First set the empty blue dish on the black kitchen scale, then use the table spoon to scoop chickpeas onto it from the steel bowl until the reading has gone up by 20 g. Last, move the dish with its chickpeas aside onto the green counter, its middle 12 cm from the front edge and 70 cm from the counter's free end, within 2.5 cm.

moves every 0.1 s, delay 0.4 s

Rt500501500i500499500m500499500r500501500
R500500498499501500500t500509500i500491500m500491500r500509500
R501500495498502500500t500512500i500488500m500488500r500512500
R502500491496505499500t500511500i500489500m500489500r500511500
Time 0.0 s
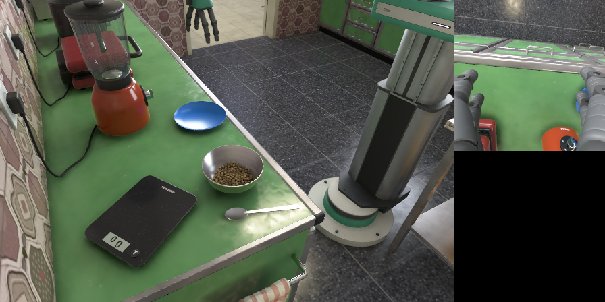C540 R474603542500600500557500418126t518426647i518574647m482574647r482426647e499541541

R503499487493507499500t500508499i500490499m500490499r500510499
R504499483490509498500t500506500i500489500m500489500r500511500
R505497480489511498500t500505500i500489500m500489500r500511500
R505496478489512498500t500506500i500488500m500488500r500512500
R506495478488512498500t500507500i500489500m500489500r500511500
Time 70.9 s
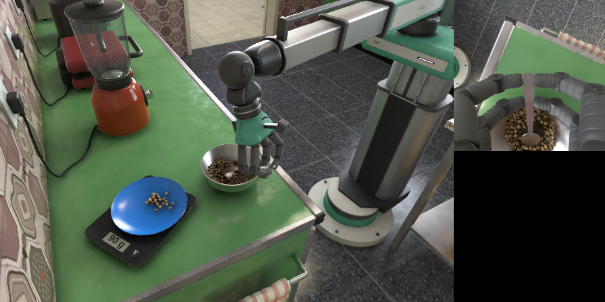C540 R522627381528593478439500421009t518487630i518512629m482512636r482488636e523570411

R496503503504500506500
R497503502505500506500
R498502501505500506500
R499502501505500507500
R500501501505500507500
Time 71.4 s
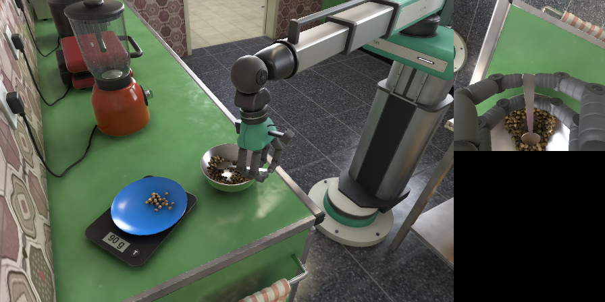C540 R520630382516598488439500421009t518487630i518512629m482512636r482488636e528570407

R500501500504500506500
R500500500503500504500
R500500500
hold
hold
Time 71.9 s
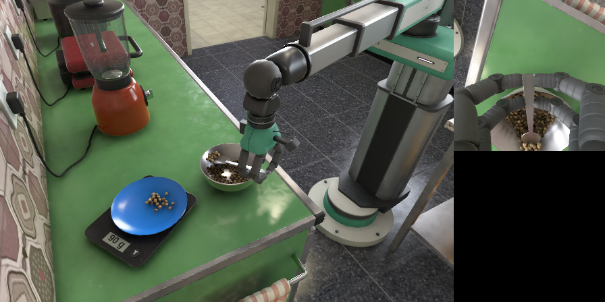C540 R519631383504600497439500421009t518487630i518512629m482512636r482488636e534570403

hold
hold
hold
hold
hold
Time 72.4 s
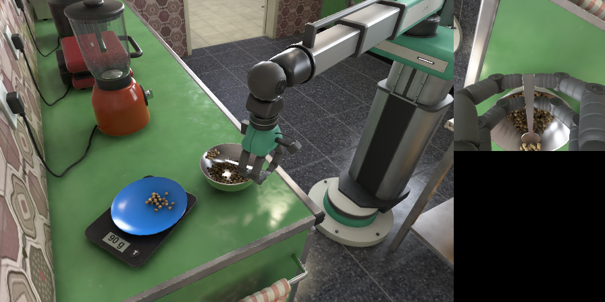C540 R519631383501600499439500421009t518487630i518512629m482512636r482488636e536570401

R500500500501500501500
R500500500501500502500
R501500499501500502500
R503500498502500503500
R504500497503501504500
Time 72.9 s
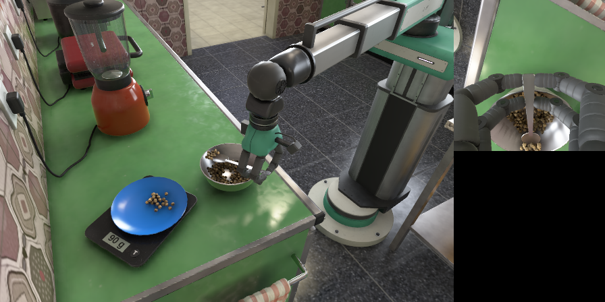C540 R519631383501600499439500421009t518487630i518512629m482512636r482488636e536570401

R506499496504501505500
R507499494504500506500
R509498492505500507500
R511497490505499507500
R511497489505499507500
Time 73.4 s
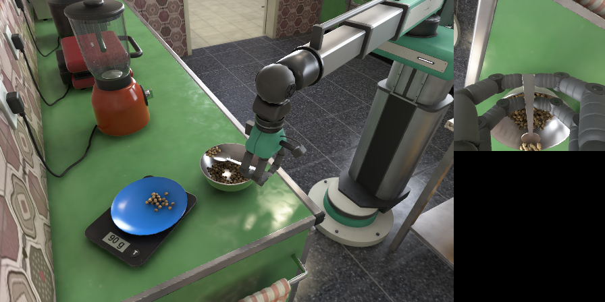C540 R520631382495600503439500421009t518487630i518512629m482512636r482488636e539570399

R509497488505500507500
R506497486504499506500
R502497485504498505500
R497497486503498504500
R491498486502498502500
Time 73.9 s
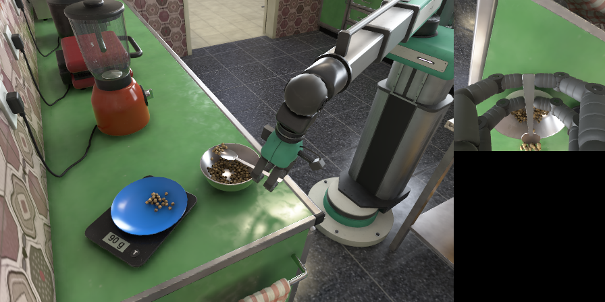C540 R525630377483598513439499420009t518487630i518512629m482512636r482488636e550570390

R486499485501498501500
R481499485500498501500
R479499485500497501500
R478500486500497500500
R477500486500497500500
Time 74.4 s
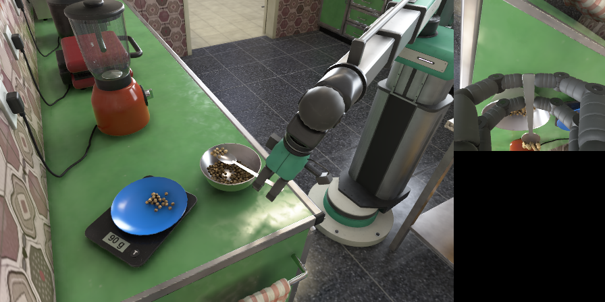C540 R523628369475595518442500418009t518487630i518512629m482512636r482488636e553570380

R477500485500497500500
R477500485500498500500
R477500485500498501500
R478500486500497501500
R479500486500497500500
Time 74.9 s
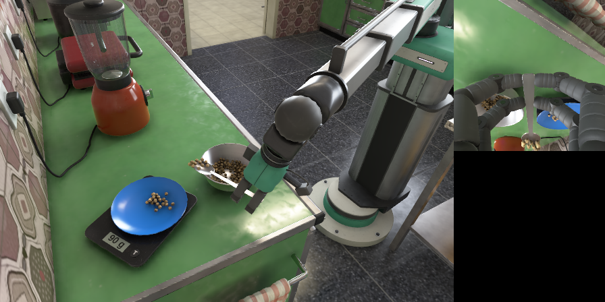C540 R510628361474595516447500415009t518487630i518512629m482512636r482488636e543570372

R479500486499497499500
R479501486498498499500
R481502488497498498500
R483503489496498496500
R486503490494499495500
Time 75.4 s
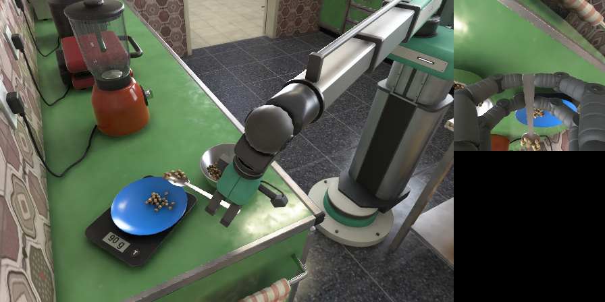C540 R498628353473595515451500413009t518487630i518512629m482512636r482488636e531570364

R489504491492500494500
R491503493491501493500
R492502496489501494500
R494500497488501494500
R496498499487502495500
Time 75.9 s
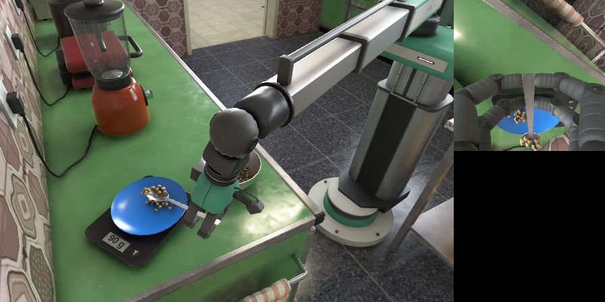C540 R488630347480598506453496412009t518487630i518512629m482512636r482488636e519570362

R496497499486503496500
R497495500486503496500
R496493502486503496500
R496492503485503496500
R497490503485503497500
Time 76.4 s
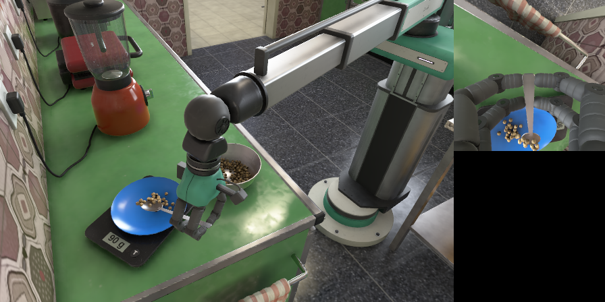C540 R485630344490598484449481416009t518487630i518512629m482512636r482488636e509570370

R497490503487503497500
R497490503489502497500
R497491503490502498500
R498492503492502498500
R499494502495501498500
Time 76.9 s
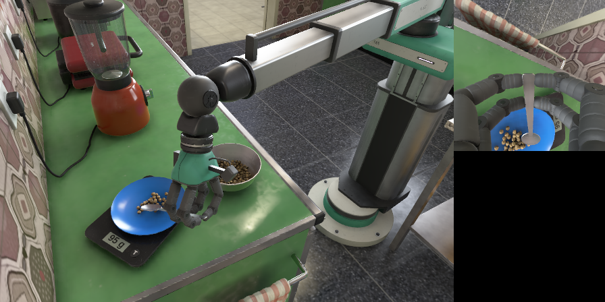C540 R483625344494591458443463427009t518487630i518512629m482512636r482488636e505570386

R499496501497501499500
R499498501498500500500
R500499501499500500500
hold
hold
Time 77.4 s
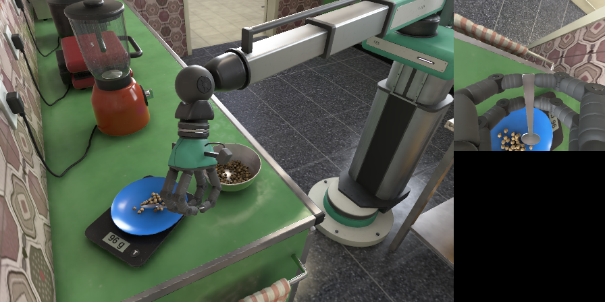C540 R482621345497584445439455435009t518487630i518512629m482512636r482488636e503570395

R509501503502500504500
R519502508503500508500
R529501513504501512500
R533500515504502514500
R531499513503506512500
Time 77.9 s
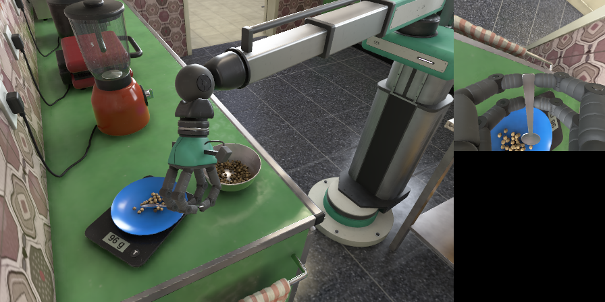C540 R482621346496583444439454436009t518487630i518512629m482512636r482488636e503570396

R526498509501511507500
R519498505499515503500
R516497503498517501500
R514498504498517500500
R513498504498517499500
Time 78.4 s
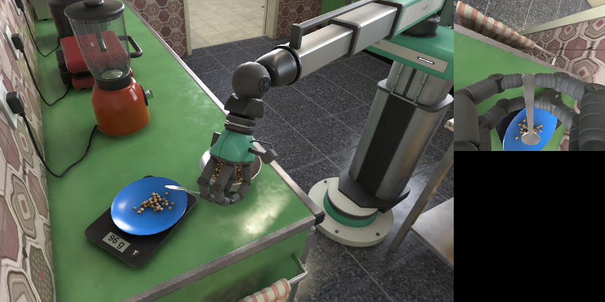C540 R498621352475583451445446436009t518487630i518512629m482512636r482488636e528570400

R511498506497517499500
R511498507497518500500
R510498508497518500500
R509498509497517500500
R508499511497516499500
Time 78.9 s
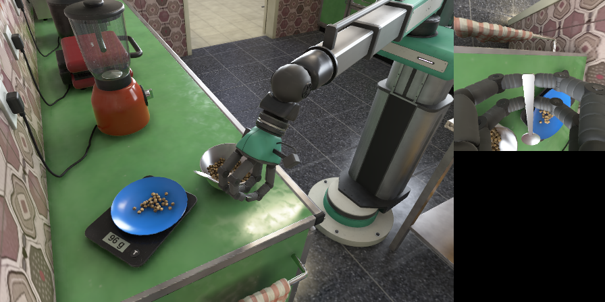C540 R506620355459581458428443459009t518487630i518512629m482512636r482488636e546570399

R507499511496515498500
R504500509493510496500
R502500506490504493500
R499499506487500491500
R498497506486498490500
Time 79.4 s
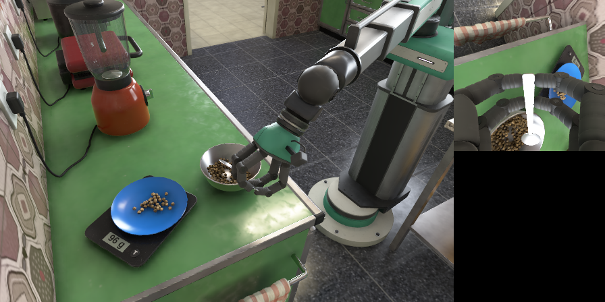C540 R511619360448580469419443488009t518487630i518512629m482512636r482488636e557570399

R498496506487496489500
R498496505488495489500
R498497505491493488500
R499499504493491488500
R498498504493490487500
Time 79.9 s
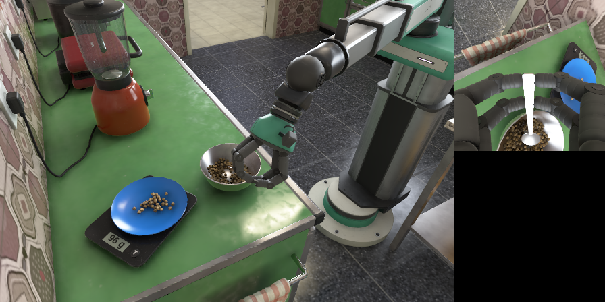C540 R511618363459578453411455503009t518487630i518512629m482512636r482488636e554570409

R498497504494489487500
R498497503496488488500
R498499502498487488500
R498501501501487489500
R499503500504488491500
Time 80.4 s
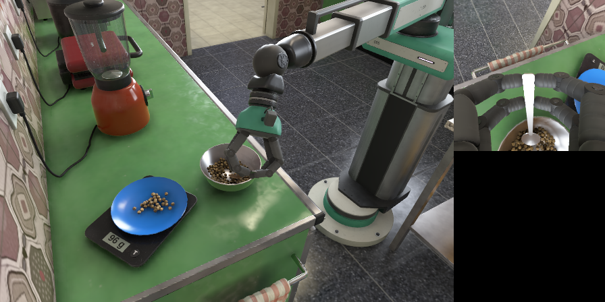C540 R511616365486576436403477494009t518487630i518512629m482512636r482488636e540570421

R499505502506491494500
R498508505508494497500
R498511507509497500500
R498513507511499503500
R498513507512500504500
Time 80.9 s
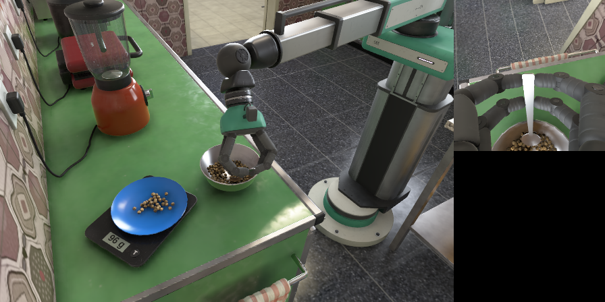C540 R511617366516576437404497472009t518487630i518512629m482512636r482488636e522570421

R497513506512500505500
R498512504511500504500
R499510502511500504500
R499509502511500504500
R499508502510500504500
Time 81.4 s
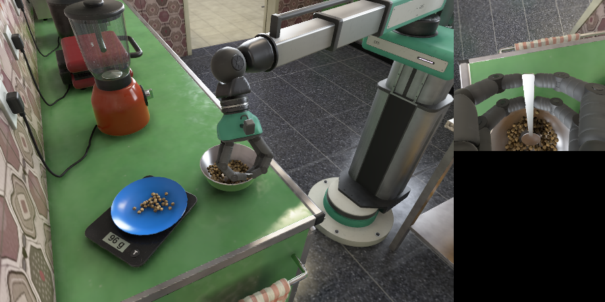C540 R510623371516587454405500468009t518487630i518512629m482512636r482488636e519570416

R499507503509500503500
R499505503509500503500
R499504504508500503500
R498503505507500503500
R498503504507500503500
